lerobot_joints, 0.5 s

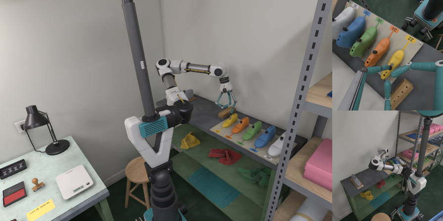R joints 119 10 71 133 58 71 24, 92 -598 97, -29 -6 -95, 93 20 -30, 8, tips 0 0 200, 13 8 146, -14 8 146. Torso joints 236. Base. Camera -764 303 813, 78 -39 -49, -49 -87 -9
{"j1.pos": 118.9, "j2.pos": 9.5, "j3.pos": 71.2, "j4.pos": 133.2, "j5.pos": 58.5, "j6.pos": 70.8, "j7.pos": 23.6, "grip.pos": 5, "thumb_x.pos": 0.0, "thumb_y.pos": -0.1, "thumb_z.pos": 199.8, "index_x.pos": 13.4, "index_y.pos": 7.7, "index_z.pos": 145.8, "middle_x.pos": -14.1, "middle_y.pos": 8.1, "middle_z.pos": 146.2, "t1.pos": 236.4, "forward.pos": 0.0, "left.pos": 0.0, "turn_left.pos": 0.0}

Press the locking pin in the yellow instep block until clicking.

{"j1.pos": 117.6, "j2.pos": 9.7, "j3.pos": 76.8, "j4.pos": 135.1, "j5.pos": 63.0, "j6.pos": 67.6, "j7.pos": 23.5, "grip.pos": 5, "thumb_x.pos": 0.0, "thumb_y.pos": -0.1, "thumb_z.pos": 199.8, "index_x.pos": 13.3, "index_y.pos": 8.1, "index_z.pos": 145.6, "middle_x.pos": -14.2, "middle_y.pos": 8.2, "middle_z.pos": 146.1, "t1.pos": 236.8, "forward.pos": 0.1, "left.pos": 0.0, "turn_left.pos": 0.0}
